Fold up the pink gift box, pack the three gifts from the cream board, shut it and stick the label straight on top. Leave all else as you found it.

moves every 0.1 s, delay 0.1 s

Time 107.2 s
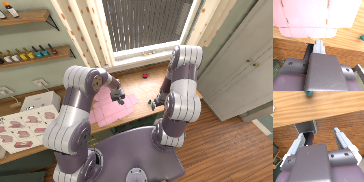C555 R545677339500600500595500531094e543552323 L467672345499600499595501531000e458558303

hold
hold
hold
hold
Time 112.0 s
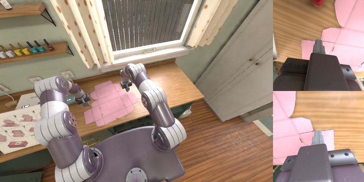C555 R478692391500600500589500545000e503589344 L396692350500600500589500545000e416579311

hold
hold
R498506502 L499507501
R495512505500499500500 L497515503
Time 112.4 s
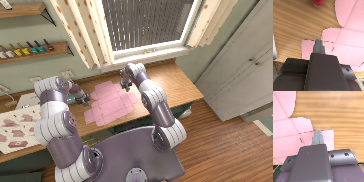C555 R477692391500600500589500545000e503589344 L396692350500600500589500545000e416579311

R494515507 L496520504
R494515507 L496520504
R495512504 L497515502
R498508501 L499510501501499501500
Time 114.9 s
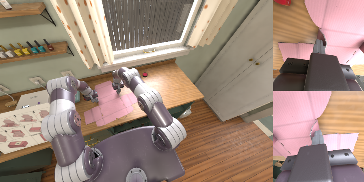C555 R455693385489599494588513545000e494596341 L412695362511599506588487545000e422584316

R496515496 L506515502
R499513498 L503512500
R501507499500500501500 L501507499
hold
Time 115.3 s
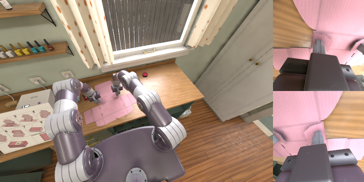C555 R452700384485599492588517545000e493603342 L415702363515599508588483545000e422590318

R502501499
hold
hold
L501501499
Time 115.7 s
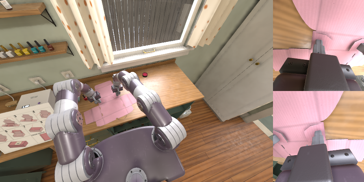C555 R452700384484598492588517545000e493603342 L415702363516598508588483545000e422590318

R502502499
R505502500 L504501500
R508502501 L507501501
R510502502 L510501502
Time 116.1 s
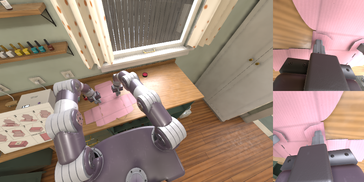C554 R453700384484598492588517545000e494603343 L415702364515598508588483545000e422590319

R511502502 L510501503
R508502501 L507501502
hold
hold
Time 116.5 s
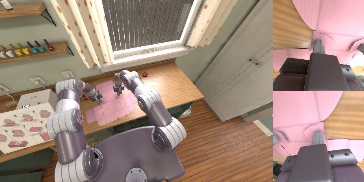C554 R455700385484598492588518545000e495602343 L418702365515599508588483545000e424590319

hold
R503491500500500499500 L500490499500500501500
R505478500501500497500 L498477497499500502500
R509467498502500496500 L497467491499500504500
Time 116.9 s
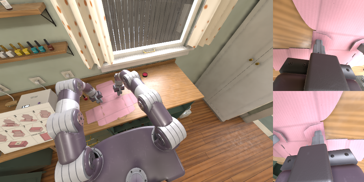C555 R456699385485599492588517545000e495601343 L418701364515599507588483545000e424589318

R514462494502500496500 L496462484498500505500
R519465490502499495500 L496465477497500505500
R524473487502499495500 L497474473497500504500
R527486483502500496500 L498487469498500503500
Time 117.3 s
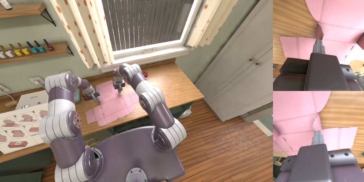C555 R461684383491599496588510546000e497585340 L416686358508600505589490545000e426575313

R530496479501500497500 L499497464498500503500
R536504473501500497500 L501505456498500503500
R540509468501500497500 L502510450498500503500
R542511467500500497500 L502512448
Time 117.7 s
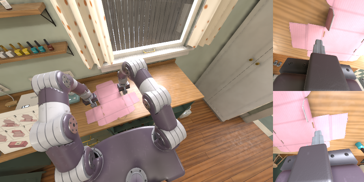C555 R475682374495600498589505546000e502573335 L416684342504600503589495546000e426567306

R542512467500500497500 L502513448498500502500
R537514470501500497500 L502515453498500503500
R531516474 L503518460
R522521479 L503522470
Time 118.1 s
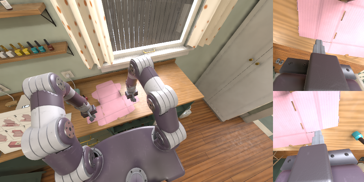C554 R492688361499600500589501546000e507569334 L416690321501600501589499545000e424565302

R514524485 L503525481
R507520492e499510504 L502521490e492518514
R503515496e499507501 L501516495e492514515
R501511498 L501511498e496511510
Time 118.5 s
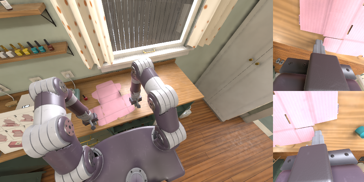C554 R499698355500600500589500546000e508575336 L418701312500600500589500545000e421573305

R500508499 L502507499
R500503499 L501503499
hold
hold
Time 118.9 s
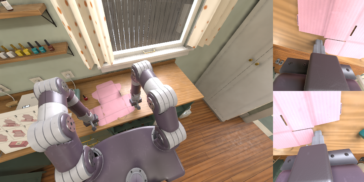C554 R499703355500600500589500546000e508579337 L418704312500600500589500545000e420576308

L504502500
R499499499 L507500501
R498499498 L508500502
R497498497 L507499503
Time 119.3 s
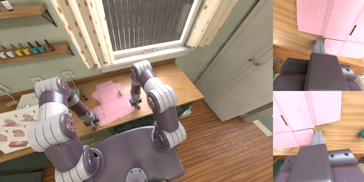C554 R499702355500600500589500546000e508579337 L419704312500600500589500545000e421576308

R498495497 L505496502
R499491498 L503492500
R496486497 L504486500
R494481496 L506482502
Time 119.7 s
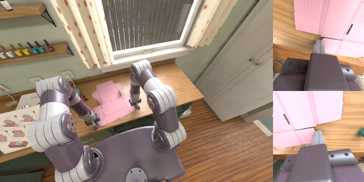C555 R498700354500600500589500546000e507575335 L420702312500600500589500546000e423573307

R489478494 L512478505
R483478491e492482490 L517478507e520482487
R478487488498500504500 L523486510502500497500
R474497486496500507500 L528496513504500493500
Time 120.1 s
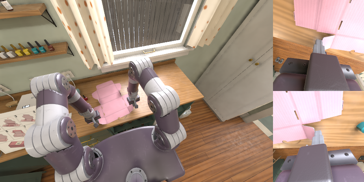C554 R492690352500600500589500546000e505567331 L425692315500600500589500546000e430565302

R472508485496500509500 L532505517505501491500
R472513486496500509500 L529509517505501490500
R478515488496500507500 L522513512504500492500
R487516492498500505500 L515515507504500494500
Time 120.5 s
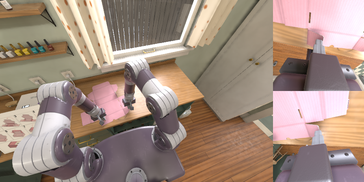C554 R482692346490599495589511545000e502570329 L436694321510599505588489545000e435570297

R494516496499500504500 L508515503
R498513498 L503512501
R500508499 L501507501
R501503499
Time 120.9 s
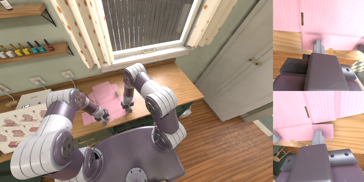C554 R478699344485599492588517545000e500578330 L440701323515599508588483545000e436578296

hold
hold
R500492500501494500500 L500496500501506501500
R499485502502487500500 L499489499501512502500
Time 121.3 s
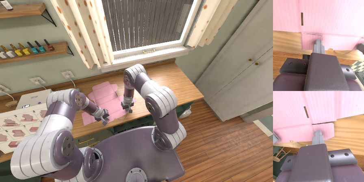C554 R478700344484598492588518545000e500579330 L440701323515598508588483545000e436578296

R497482503503485500500 L498483498501515503500
R496483501503484501500 L498482497501516504500
R492485503502483502500 L497483497502517504500
R489488504502483502500 L496485496501517503500
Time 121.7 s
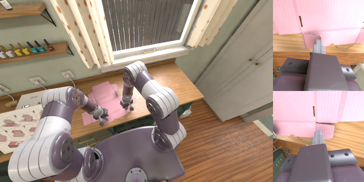C554 R477693345485599493576516563000e501573327 L439695322513599506596486525000e437572295

R486491505502484502500 L495488496500516503500
R483493506502484503500 L495490496500517503500
R483494506502484503500 L495490496501517502500
R483493506502483503500 L495490495501517502500
